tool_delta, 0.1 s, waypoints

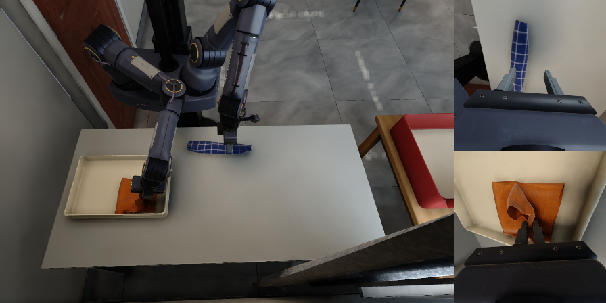R -307 943 333, -42 91 -4, 90 42 9, 10. L 19 866 520, 0 100 0, 3 0 -100, 60. Base. Camera 986, 1 88 48, 100 -1 0

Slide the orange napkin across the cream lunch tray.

R499510505501497495506 L500500500 B500500500
